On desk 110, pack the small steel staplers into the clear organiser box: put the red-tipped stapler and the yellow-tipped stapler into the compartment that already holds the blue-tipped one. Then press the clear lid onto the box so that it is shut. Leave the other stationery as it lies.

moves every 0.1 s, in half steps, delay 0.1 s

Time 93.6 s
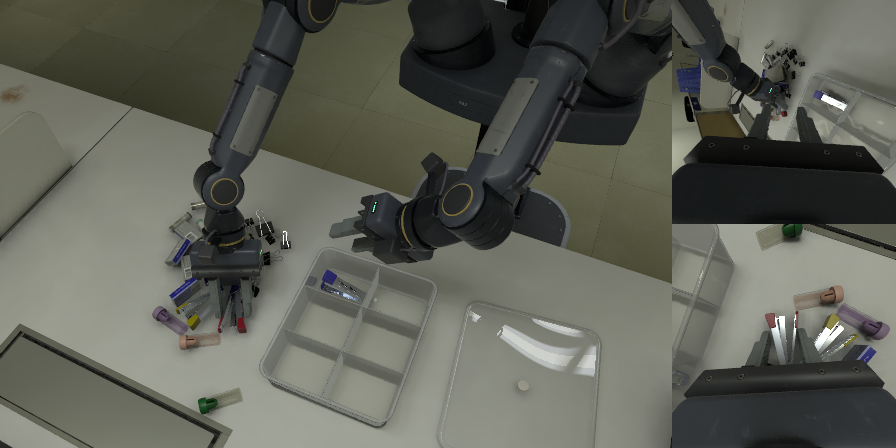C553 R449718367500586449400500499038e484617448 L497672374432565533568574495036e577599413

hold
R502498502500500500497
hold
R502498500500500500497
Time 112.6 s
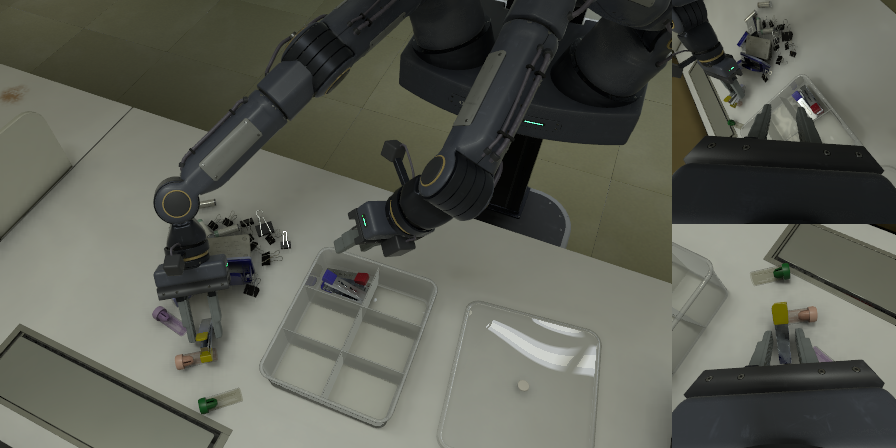C553 R439715355512577438402500481032e488641440 L499679376444580519580547538036e570596424

hold
hold
R502498502500500502494
hold
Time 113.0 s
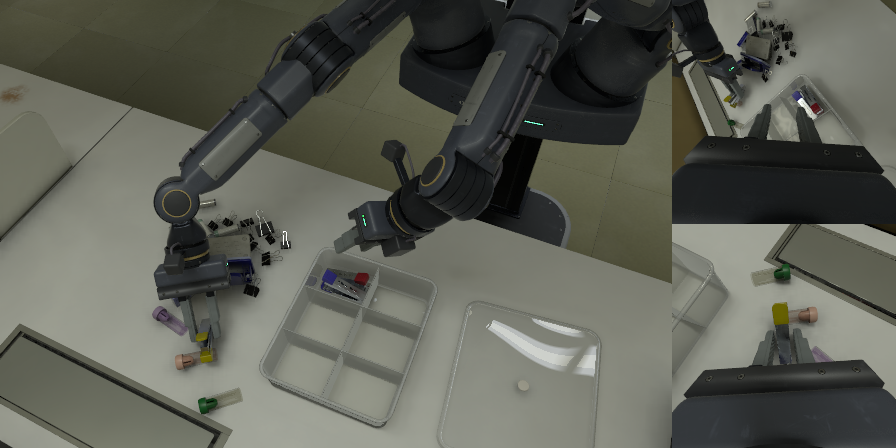C553 R439715355512577437402500481026e488641440 L499679376444580519580547538036e570596424

R504498502500500500494
R504496502
R504496502500502500494
hold
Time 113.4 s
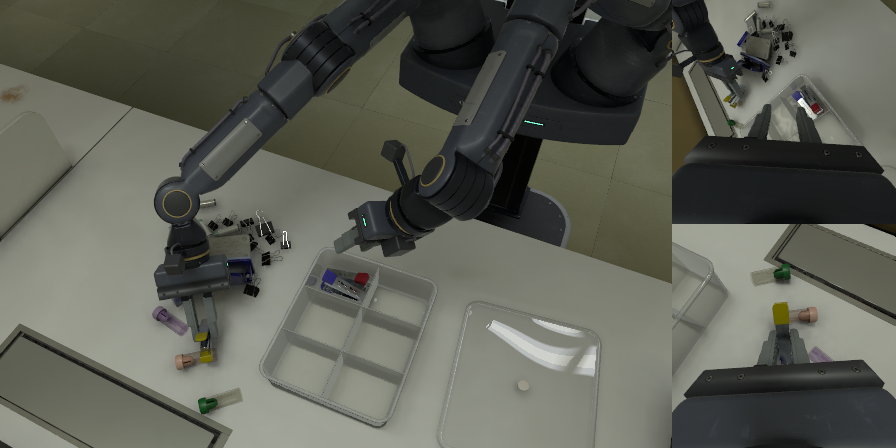C553 R439715355512577437402500481017e489640440 L499679376444580519580547538036e570596424

R504496502500500500494
R502498504
hold
hold
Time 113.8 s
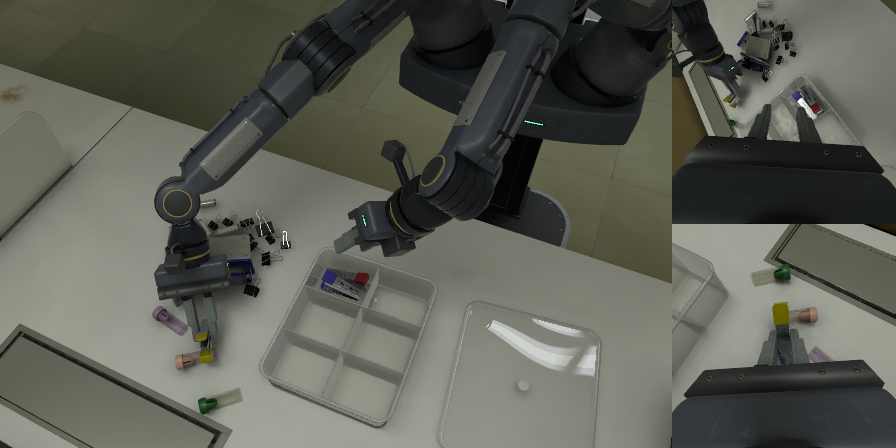C553 R439715355511577437402500482017e488640440 L499679376444580519580547538036e570596424

hold
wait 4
R504480506 L506496510492508520500
R504460512 L512494520484516538500
R504440516 L518492526480518548500
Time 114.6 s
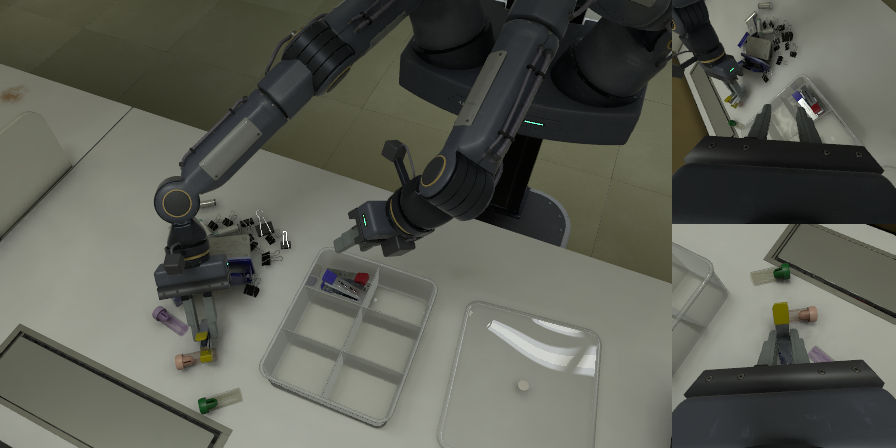C553 R439714356511577437402500482017e489639440 L499679376441578519579551535036e571595423

R506436520 L518492528478520550500
R512430528502498498500e518434498 L516492528478520550500e548494454
R520424536504496492500e516432502 L516492528478520550500
R540434544508492476500e504452508 L518490530478522550500
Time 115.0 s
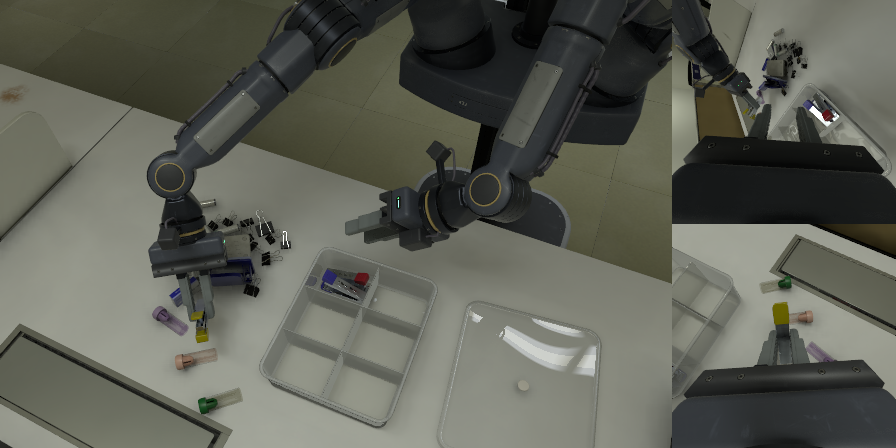C553 R441700360513577438402501481017e493621439 L503678382417553519556582514036e584590414

R556454552514488462500 L520490530478522550500
R568470557516486454500 L520490530476520550500
R570478557516484450500 L520490530476520550500
R572482555516484450500 L520490530478520550500
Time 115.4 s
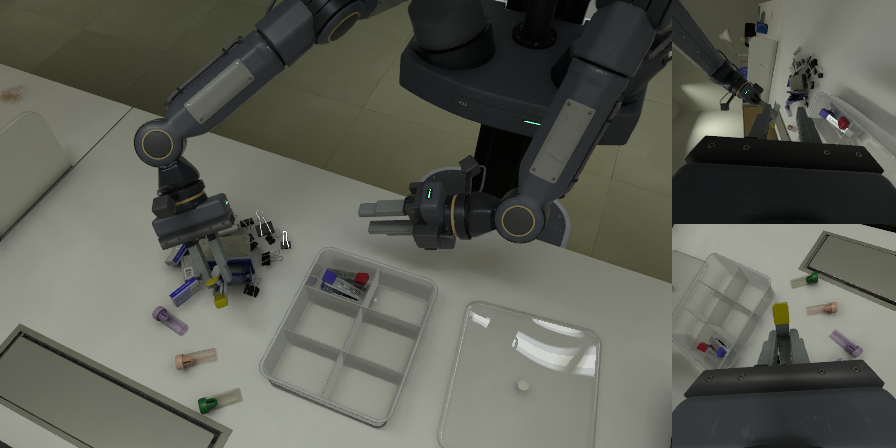C553 R452691370537576446407528475017e491616442 L506676388407525525525597495036e590596404

R570482555518482450500 L520492528482518544500
R572480555518482450500 L514494520488512528500
R570480557518484450500 L508496510
R568478555516484450500e486530502
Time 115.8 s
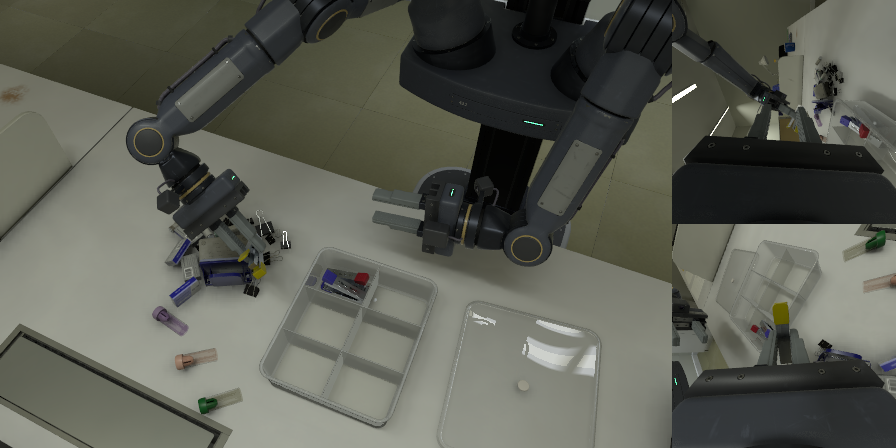C553 R466687381567563460426560471017e487619444 L509675393406505534499599483036e591603398

R568478555516484448500e486532502 L502498500500500500500
R566478555518484450500e482524508
R564478555518484450500e478518516
R564476555516484450500e470516522
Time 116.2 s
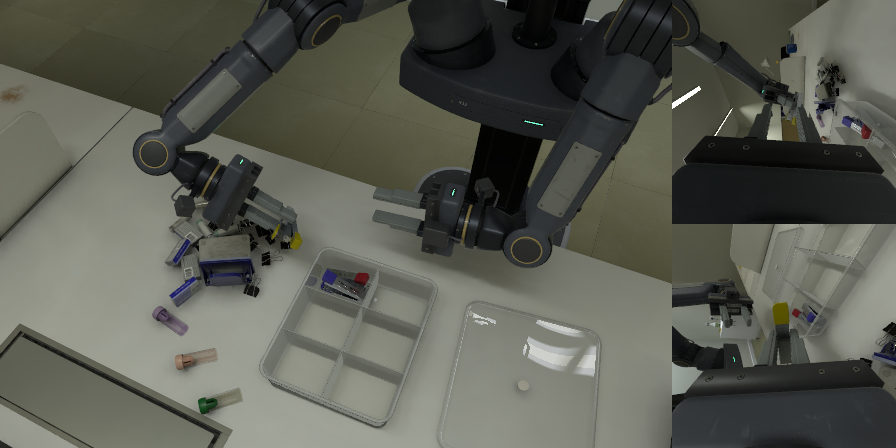C553 R478684391587542473451583472017e485622445 L509675392406504534498598483036e591603398

R562476555516484450500e460514536
R560474554516484452500e448516550
R552476548514484458500e448522554
R534482530510490472500e466520536
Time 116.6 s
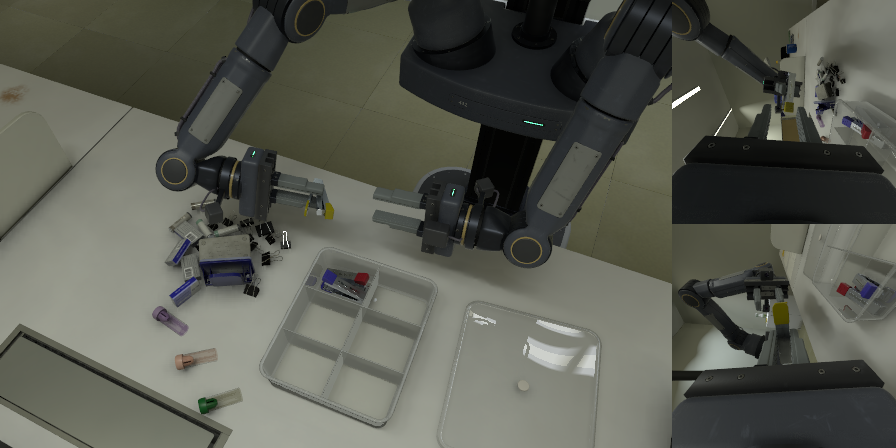C553 R490679402598512486485597479017e478623452 L509675393406504534498598483036e591603398

R514492512e486512514
hold
hold
hold
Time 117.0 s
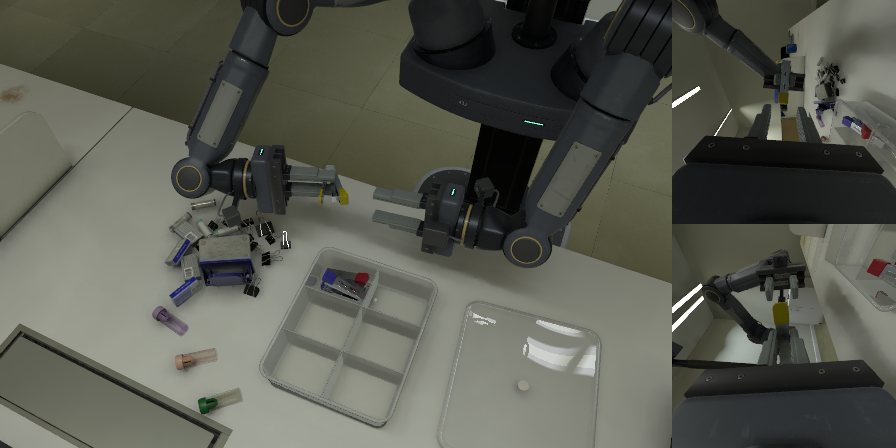C553 R494677405600500491498599483017e473625457 L509675392406505534499598483036e591603398

hold
hold
R502500500 L502500504
hold
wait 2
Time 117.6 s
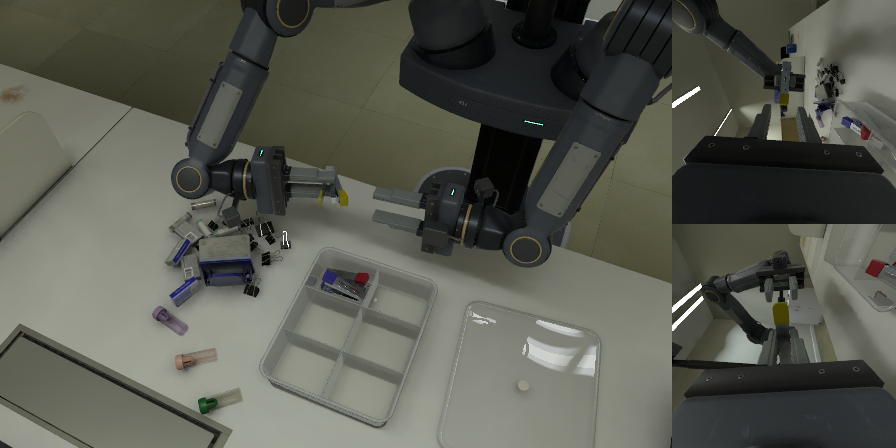C553 R494677405600500491498599483017e473625457 L509675393406505534499598483036e591603398

L480498508500500498500
L456500516
L446500522500500498500e466510518
L454502520
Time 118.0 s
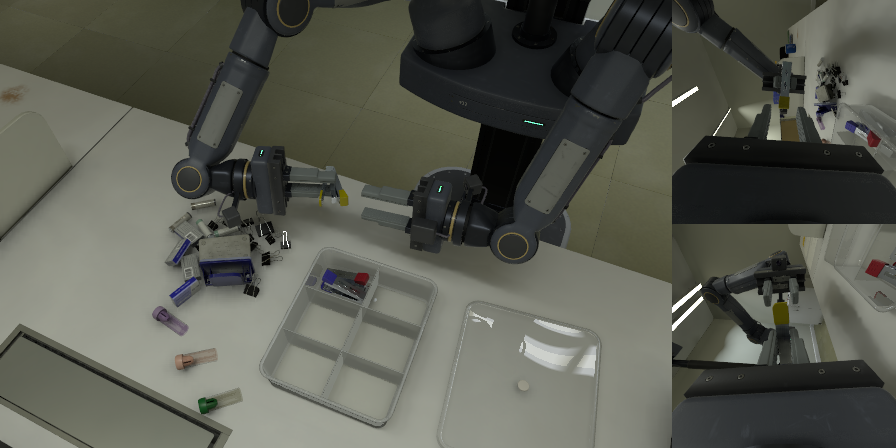C553 R494677405600500491498599483017e473625457 L503675395406505534499599483036e589603399

R502496502 L466500514
L478500510
L490500506500500500500
L498498502
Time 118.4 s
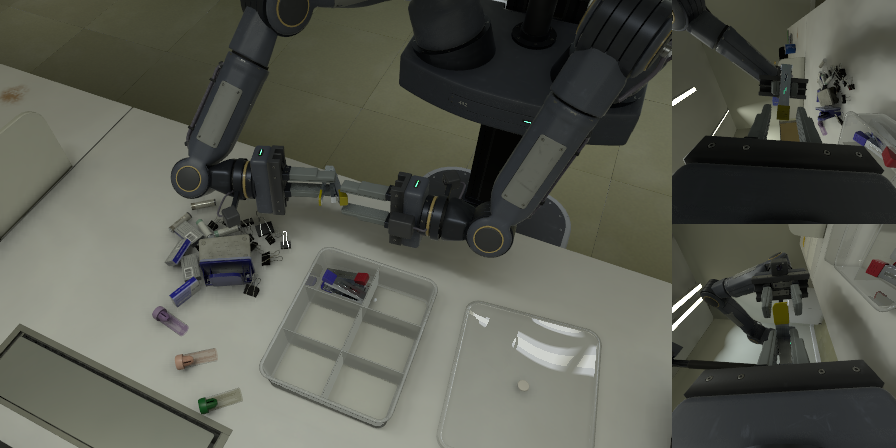C553 R494677405600500491498599483017e473625457 L496676397406506534500599483036e584605402

hold
L502498500500500500494
L502498502
hold
L504498502500500500494
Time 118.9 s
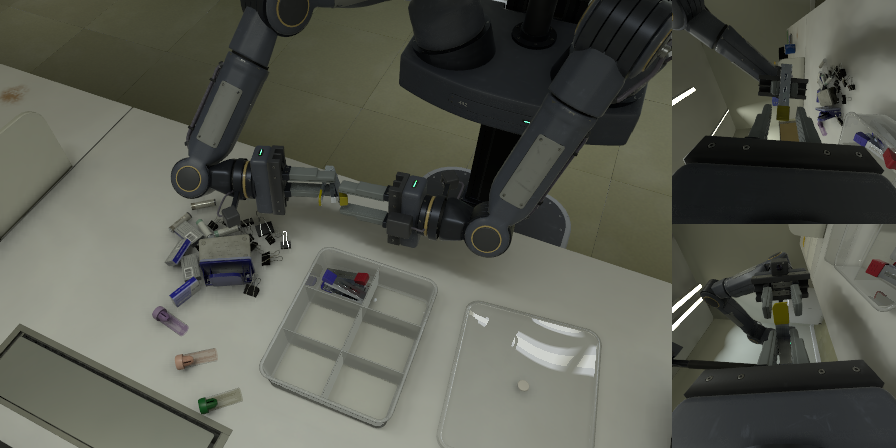C553 R494677405600500491498599483017e473625457 L496676397406506534500599483030e584605402

hold
L502498500500500500494
hold
L502498500500500500494
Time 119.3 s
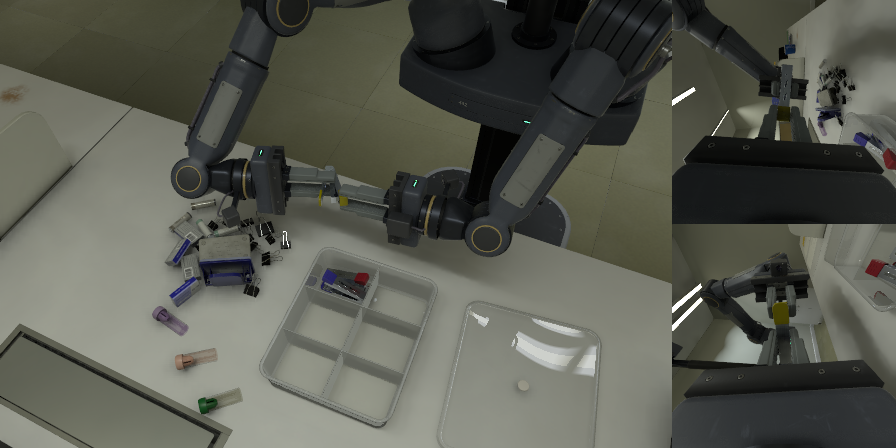C553 R494677405600500491498599483017e473625457 L496676397406506534500599483018e584605402

hold
L504498502500500500494
hold
hold
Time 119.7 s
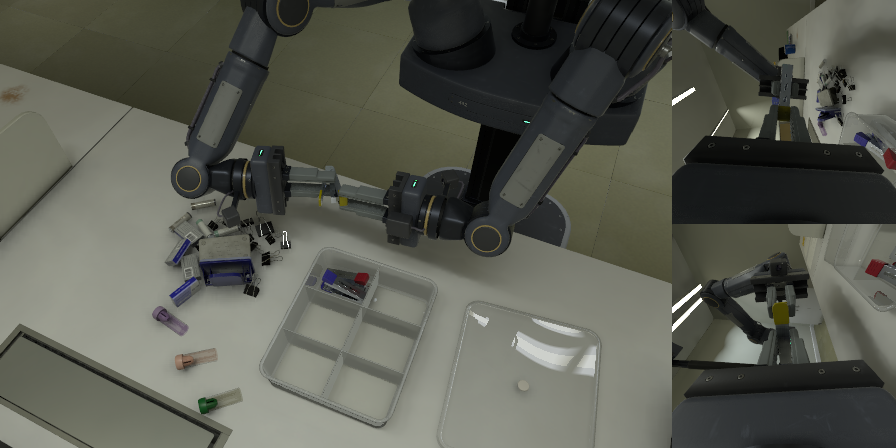C553 R494677405600500491498599483017e473625457 L496676397406506534500599483017e584605402

hold
R502498500500500500533
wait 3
R502498502
L502498500
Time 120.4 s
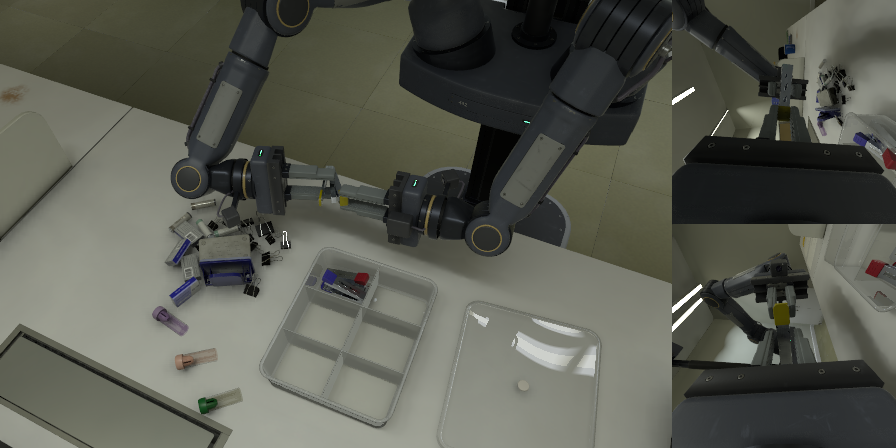C553 R494677405600500491498599483035e473625457 L496676398406506534501599483017e584605402

hold
hold
R500498502
R482498502e480526520
R464498504498498500500e460554546
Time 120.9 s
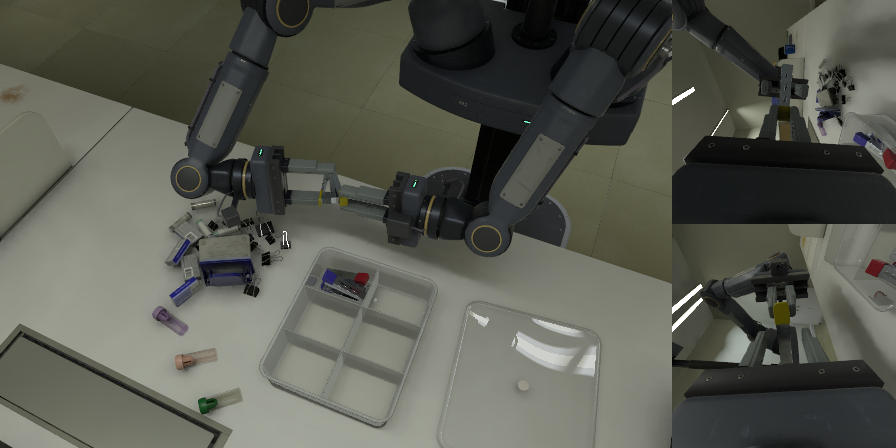C553 R494677405600500491498599483050e473625457 L496676397406506534501599483017e584605402

R448500508496500504500e456566556
R442498508490504516500e472536540
R444498506484508528500 L502500498502496496500
R458496504478508534500 L500502488510484484500
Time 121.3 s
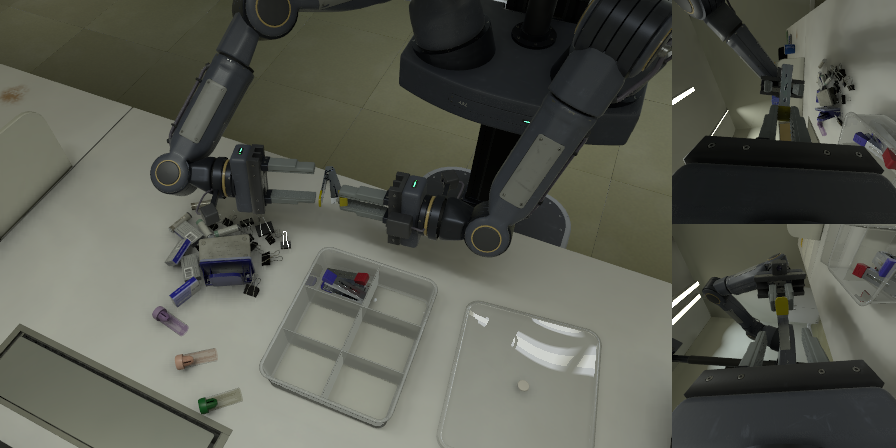C553 R482677406599507490491597478050e465633467 L496676397406507534501599483017e584605402

R468498506476508536500 L498508478516472470500
R474496504474508538500 L498510474520466464500
R474496504474510540500 L498512472520466462500
R476498504474510540500 L500512472520466462500
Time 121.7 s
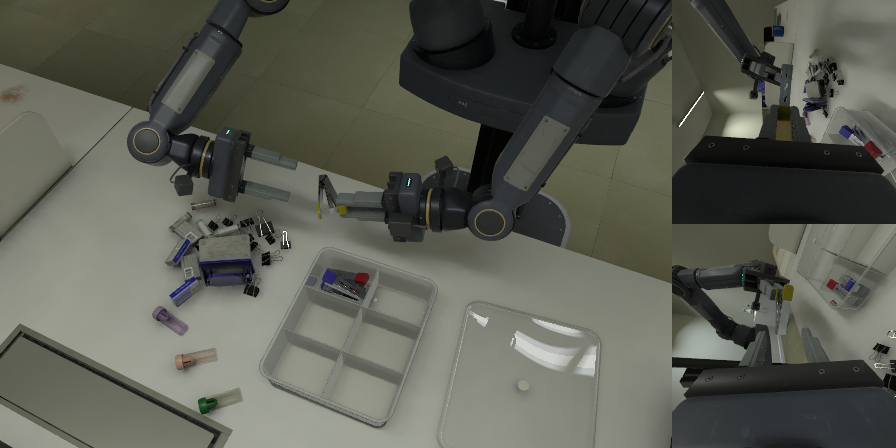C553 R476677407595526482469589466050e465624471 L495678394404521520520598494017e585598406

R474498504474510540500 L500510472520466464500
R472496502474508540500 L500510474520464464500
R472494502476508538500 L502514476520466462500e488472538
R472494502476508538500 L502512476520466462500
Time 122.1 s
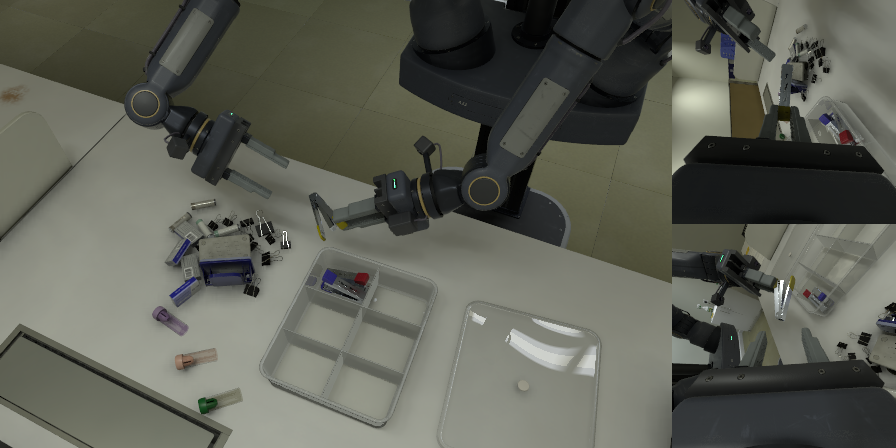C553 R470677408583547469444569454050e465611479 L495680388410544502544589516017e585590413

R474494502476510538500 L504512478520468464500
R476494500478508534500 L504508480518470468500e474490538
R476492500480508532500 L504508480516472470500e451496562
R476494502480508530500 L504508482516472470500
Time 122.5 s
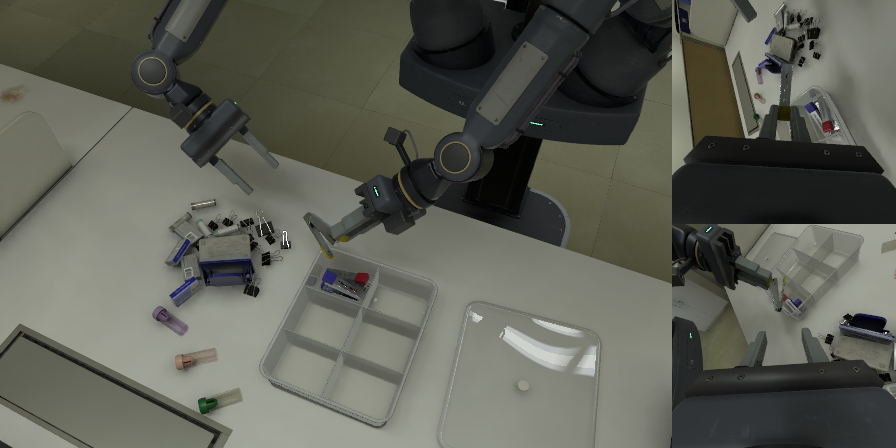C553 R464676408566561456426543448050e468600487 L495683383426566491559571538017e582586420

R476492502478508534500 L506510482518470468500
R474490502478508536500 L506508482518466466500
R474488500476508536500 L508508480520466464500
R476492502480508530500 L508508480520464462500
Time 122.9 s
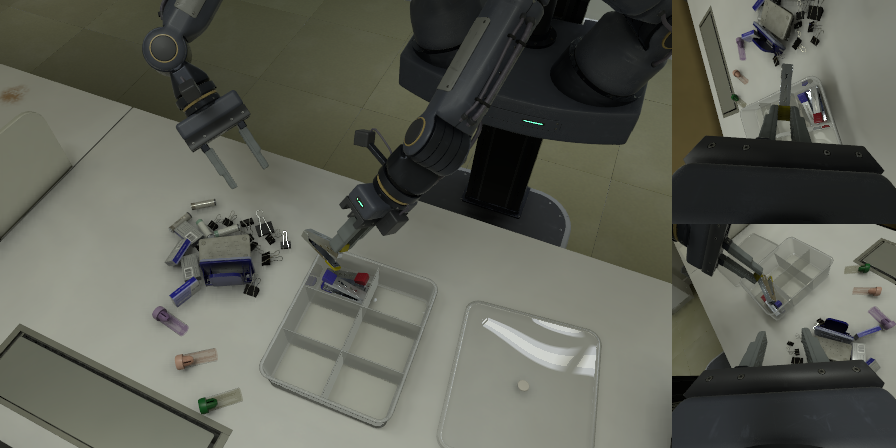C553 R457675408546567441415513449050e471591496 L495685379448584486563549560017e564593440

R488494502490504518500 L510510480520464462500
L508508482520464464500
L508508480520464464500
L508506486518468468500
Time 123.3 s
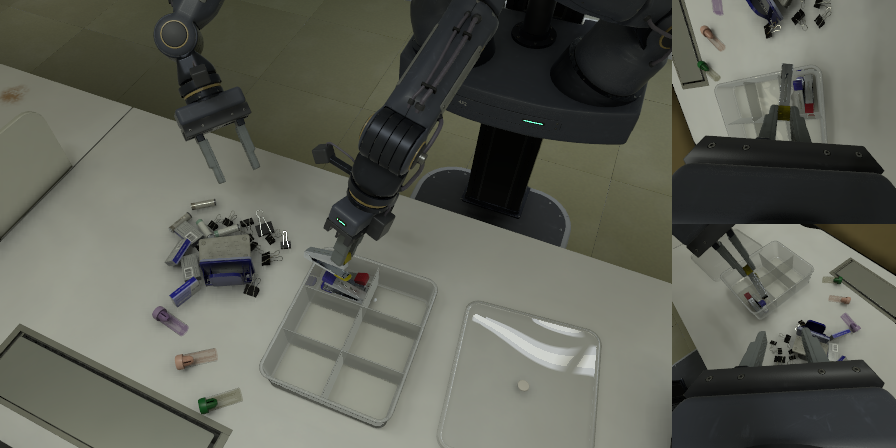C553 R455674408537567436413499450050e472589498 L496687375473595488557526578017e557605441

L506504492514476476500
L504500494510484484500
L504500496508486486500
L504500496508488488500
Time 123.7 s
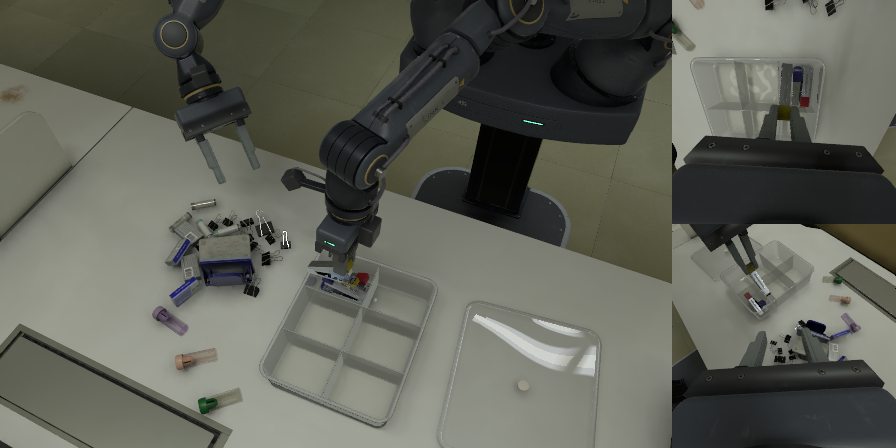C553 R455674408537567436413500450050e472589498 L497688372493600495545508589017e556619431

L506500498506488490500
L508500500504492494500e526562442
R502498502 Le516536468
R502498502
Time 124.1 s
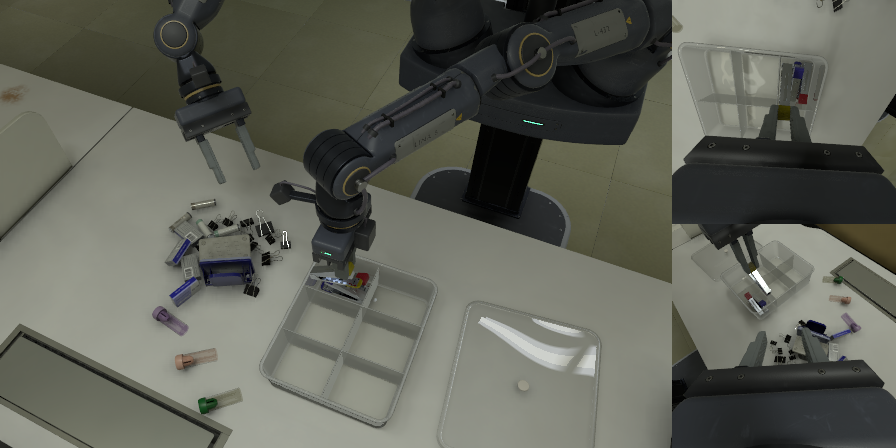C553 R455674408537567436413500450050e472589498 L497689371501600499538501592017e560631419

L504496504
hold
hold
hold
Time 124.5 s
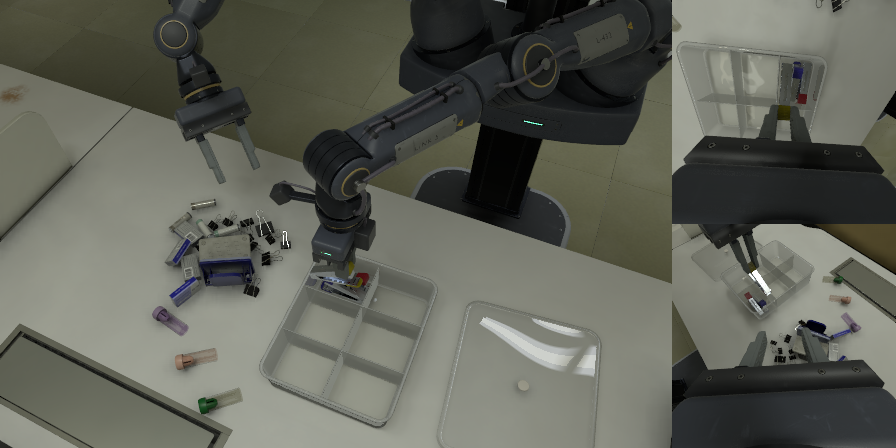C553 R455674408537567436413500450050e472590498 L497689371501600499538500592017e561632418

hold
L504518502
L504540502
L504554504e502536494
L504552504e506540492
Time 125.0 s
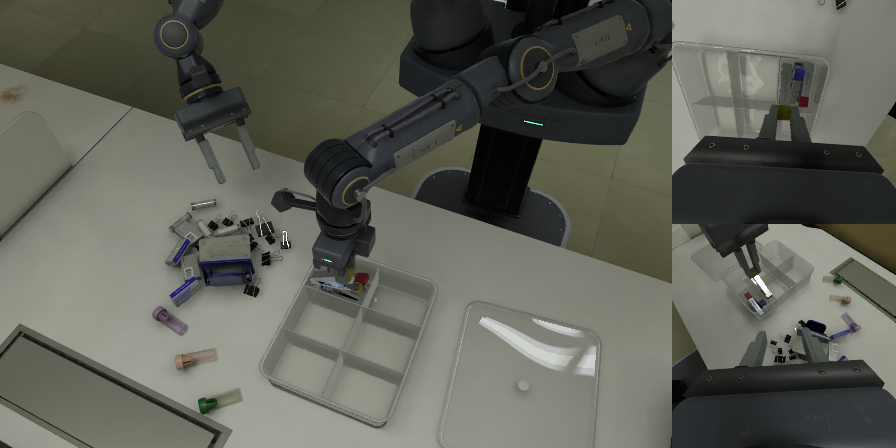C553 R455674408537567436413500450050e472590498 L497695372501600499538500592017e560635418

L506548502
L506542504
L504528508500498500500
L506514510500494500500
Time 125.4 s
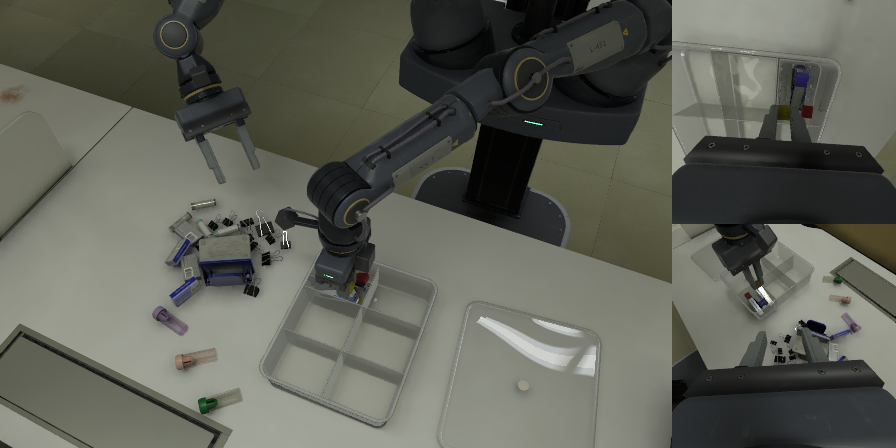C553 R455674408537567436413500450050e472589498 L497704372501600499538500593017e560638419

L510504512500490500500
L508496516500490502500e476468540
L508498512498494504500e482470540
L510502506498496510500
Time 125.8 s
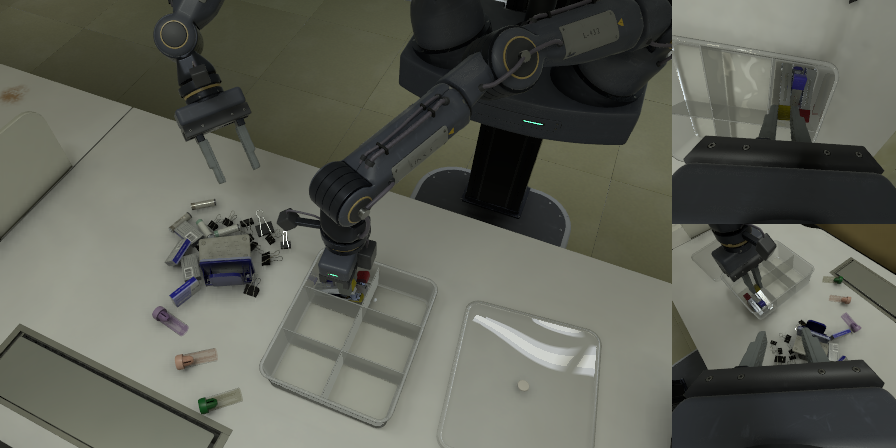C553 R455674408537567436413500450050e472589498 L498705374501600499532500595017e557634424

L510506504498500516500
L508508500500502520500
L508510498504504522500
L508512496506504522500
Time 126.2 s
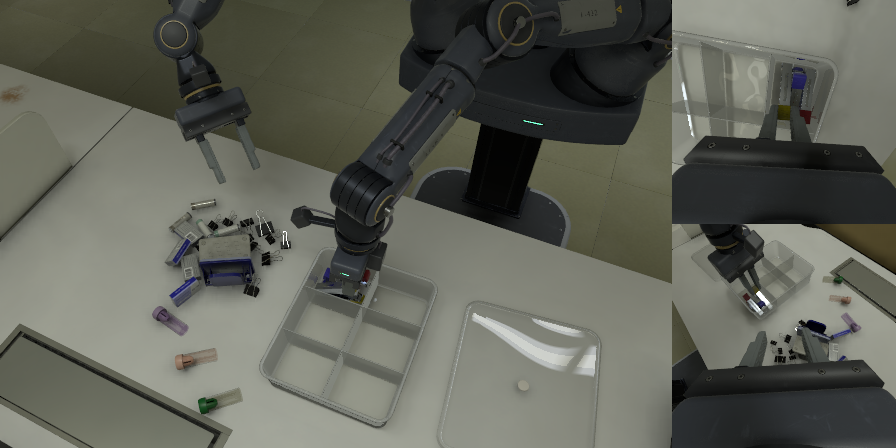C553 R455674408537567436413500450050e472590498 L499707374487599500532504595017e555623431

L508512496508502522500
L506512496508502520510
L506508496506502512504
hold
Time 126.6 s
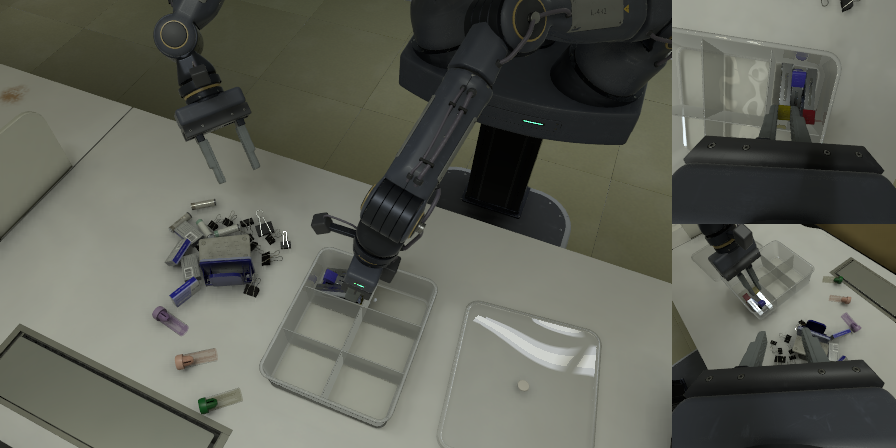C553 R455674408537567436413500450050e472590498 L500710373475597505533504594017e557620428

hold
L502500502
hold
hold
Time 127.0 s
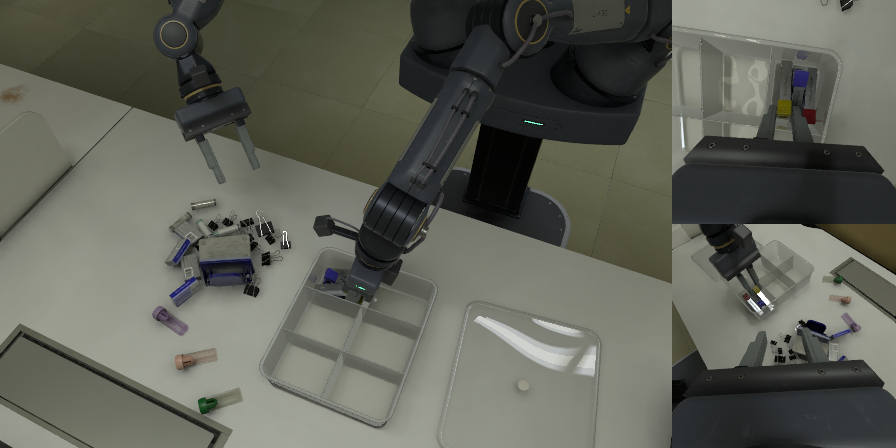C553 R455674408537567436413500450050e472590498 L500710373475597505534503594021e557620428

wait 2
L502476500500500502500
L502452500
L502434502
L508432502500498500513
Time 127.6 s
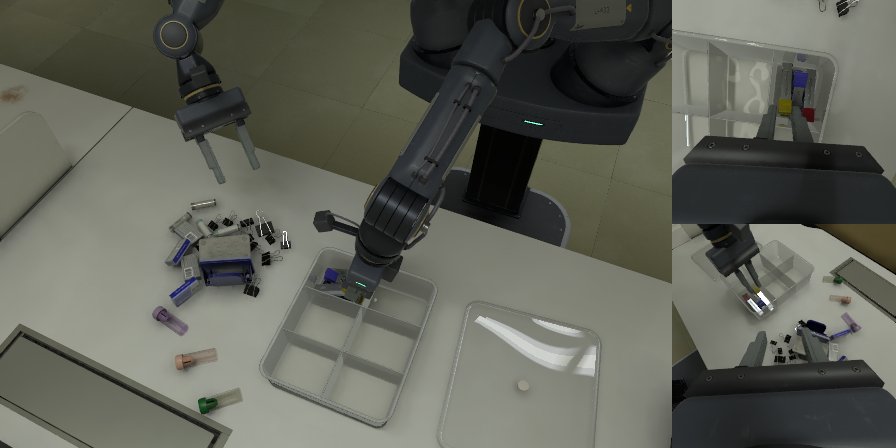C553 R455674408537567436413500450050e472589498 L500705373474596505534504594021e558617428

L528434492500492504500
L554444480500486508500e518444508
L580466467500478512500
L592490461500474514500
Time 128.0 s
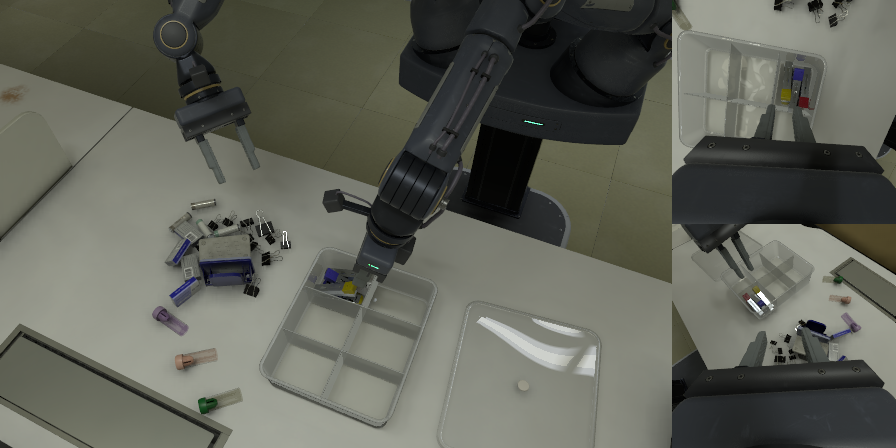C553 R455674408537567436413500450050e472590498 L507692370470595503527505596034e562603431

L602502459502472516500
L602504459502472516500
L602502459500470516500e548462466
L606502457500470516500e550468464
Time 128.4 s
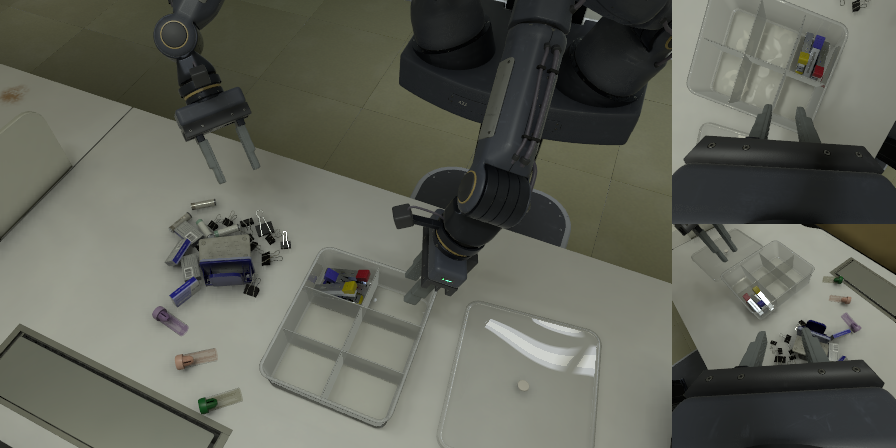C553 R455674408537567436413500450050e472590498 L524692363461592498509506599034e569595426

L604500457500470516500
L604502457500470516500
L604502457500470516500
L602502459500472516500e562488455
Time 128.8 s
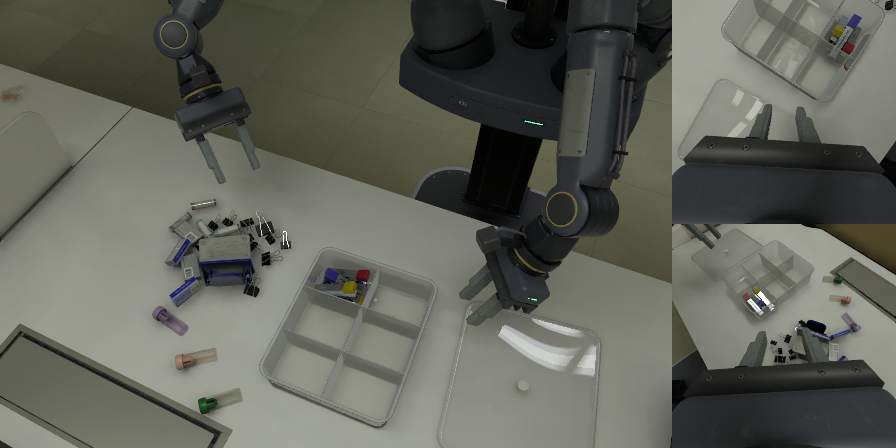C553 R455674408537567436413500450050e472590498 L548693353451586487484505599034e585587415

L604500457500472516500e560494456
L600504457500472516500e558500458
L588520457500474514500
L560538464500478512500
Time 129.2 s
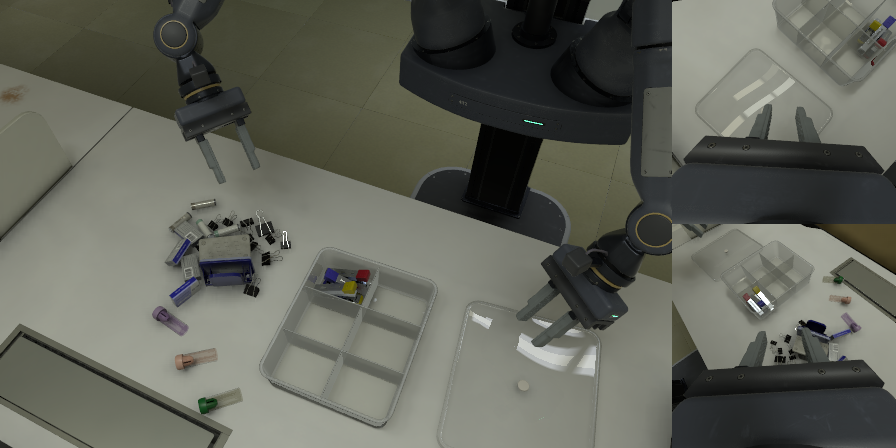C553 R455674408537567436413500450050e472590498 L566693345445581478466503594034e595586408

L524552472
L496554484500496504500
L488536494
hold
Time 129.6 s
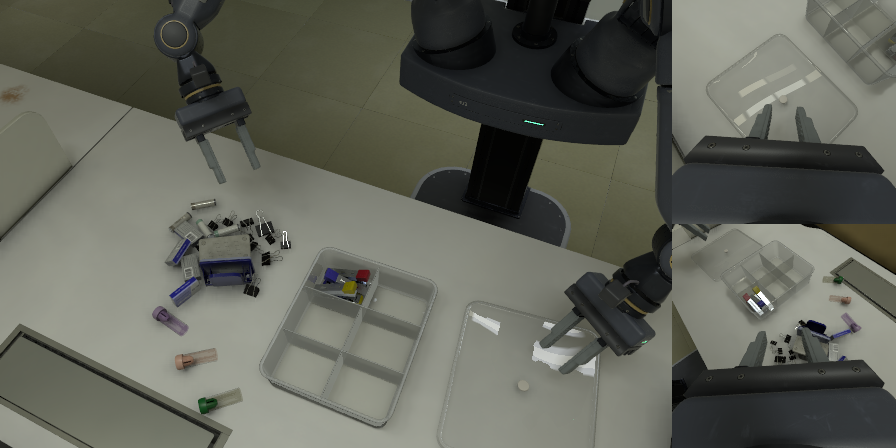C553 R455674408537567436413500450050e472590498 L573703338443578473457500590034e599593400

L500498500
hold
R506500498500498500494
R528510478502486504500
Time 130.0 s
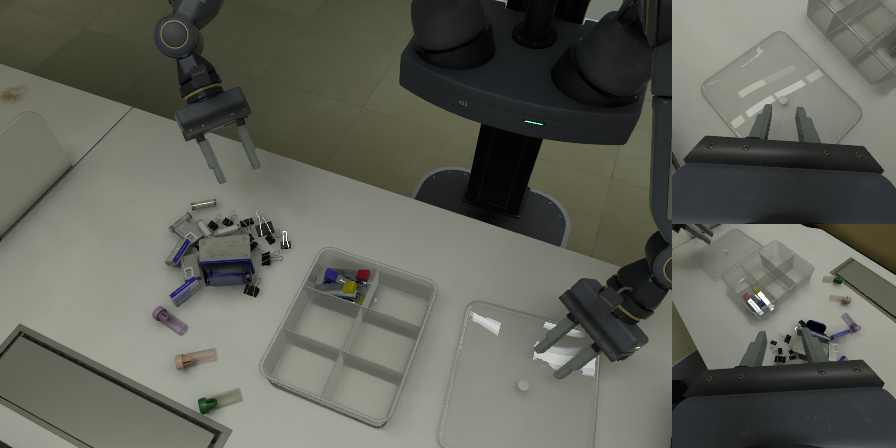C553 R455674408537567436413500450050e472590498 L572704338443577473457500590034e599595399

R552520458506472510500
R570526441510460514494
R573530437512456514500
R575530435510456514494
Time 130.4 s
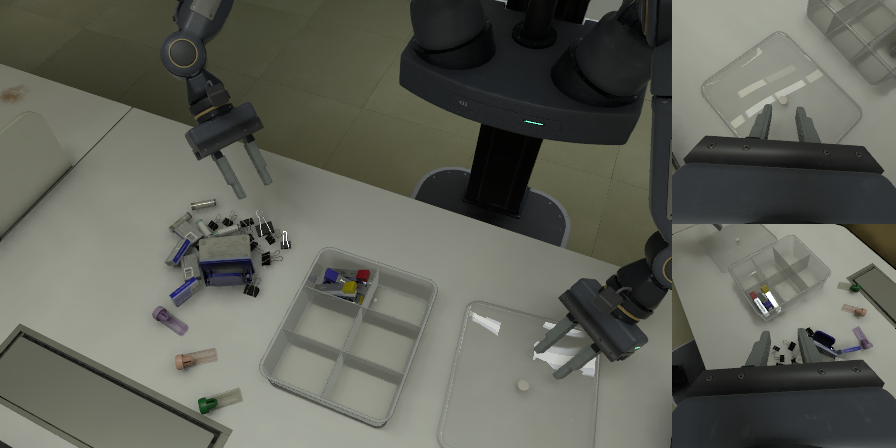C553 R465678399545573448426497433039e472593485 L572704338443577473457500590034e599595399

R575530435510456516500e515534412
R577530435510456516494
R572530439510458514500
R570536443510462514496
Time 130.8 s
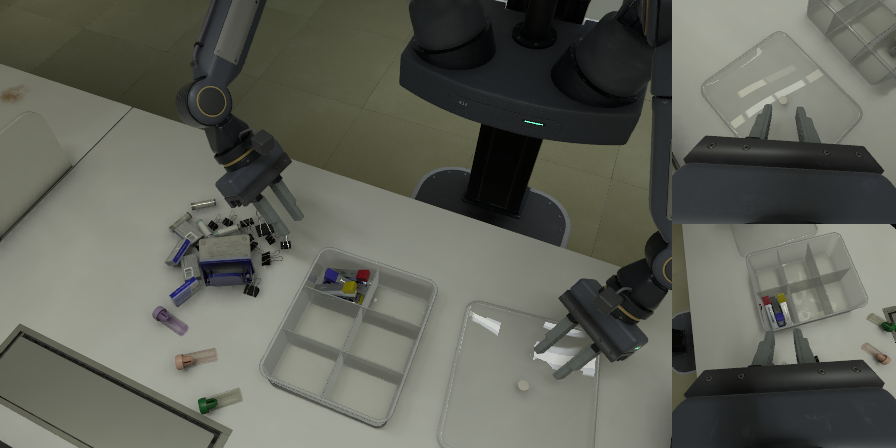C553 R480685385550581469451497413027e476601466 L572704338443577473457500590034e599595399

R560540454508470512500
R550544468504482506500
R536544484
R518528496
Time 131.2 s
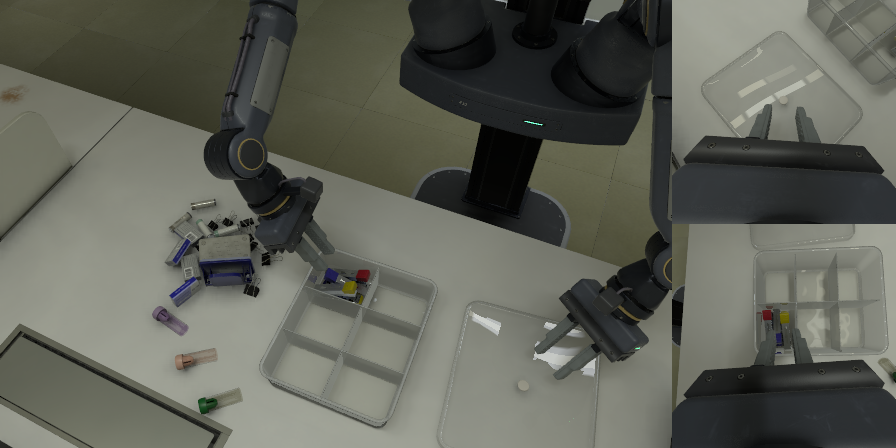C553 R491693377549585482468499405023e481607455 L572705338443577473457500590034e599595399

R508510500
hold
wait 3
R498498502
hold
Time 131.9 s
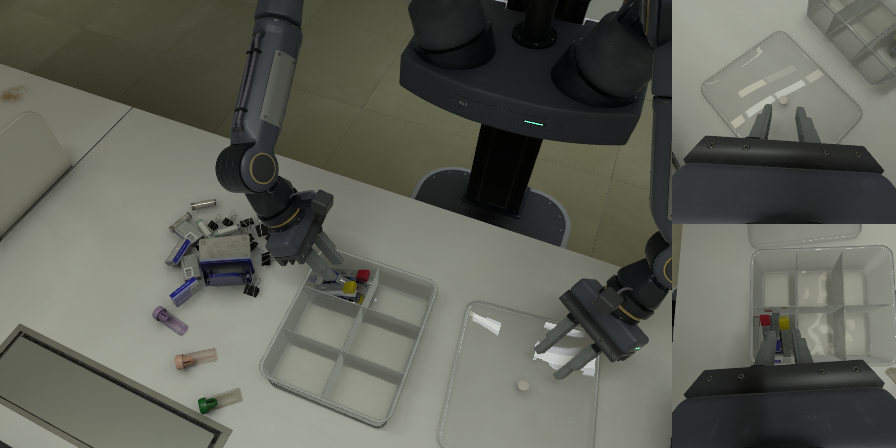C553 R493697376549585482468499405023e482609453 L572704338443577473457500590034e599595399

hold
R502498502
hold
R504500502
R514518498498502502500
R524538494
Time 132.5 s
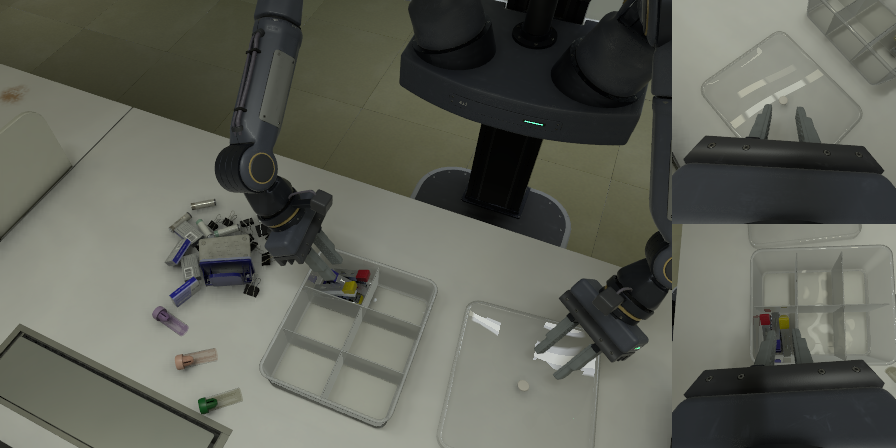C553 R493697376549585482467498405023e482609453 L572704338443577473457500590034e599595399

R526542494
R522536494500502500500
R516526496
R514518498
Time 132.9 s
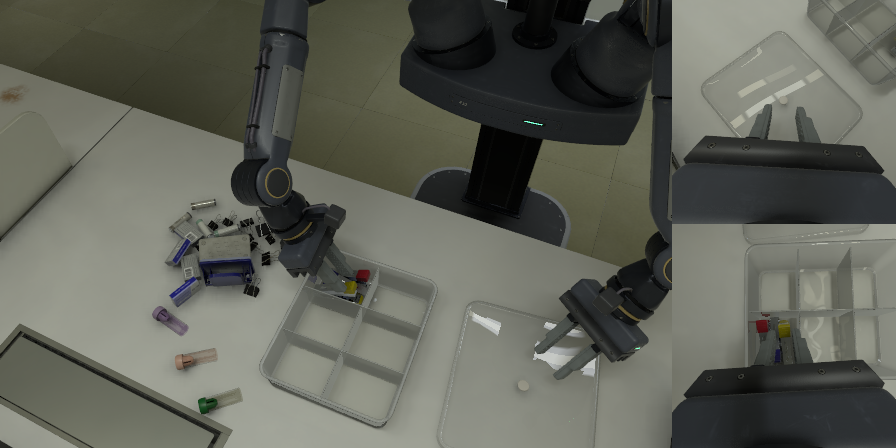C553 R498705374548585481466498406023e483613450 L572705338443577473457500590034e599595399

R508508498
R504502500
hold
R500498502500500500494
